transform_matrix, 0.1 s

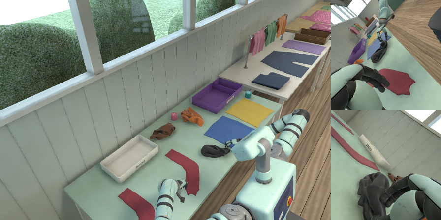R 410 -341 47, 39 21 -90, 77 46 44, 26, tips 12 20 105, 18 58 105, 3 59 105. L 412 176 138, 2 -10 -99, -17 98 -10, 48, tips 13 -9 105, 18 -70 105, 4 -69 105. Base. Camera -84 792 1267, 55 -58 -59, -75 -66 -5
right matrix: -0.502 0.774 0.385 0.410 0.865 0.456 0.210 -0.341 -0.013 0.438 -0.899 0.047; gripper: 0.026; thumb: 0.012 0.020 0.105; index: 0.018 0.058 0.105; middle: 0.003 0.059 0.105
left matrix: -0.985 -0.172 0.018 0.412 -0.173 0.980 -0.103 0.176 0.000 -0.104 -0.995 0.138; gripper: 0.048; thumb: 0.013 -0.009 0.105; index: 0.018 -0.070 0.105; middle: 0.004 -0.069 0.105
base: 0.000 0.000 0.000

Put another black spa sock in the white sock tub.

right matrix: -0.502 0.776 0.381 0.403 0.865 0.453 0.217 -0.340 -0.004 0.438 -0.899 0.047; gripper: 0.036; thumb: 0.013 0.016 0.105; index: 0.018 0.063 0.105; middle: 0.003 0.063 0.105
left matrix: -0.985 -0.172 0.017 0.412 -0.173 0.980 -0.103 0.176 0.001 -0.105 -0.995 0.138; gripper: 0.049; middle: 0.004 -0.070 0.105
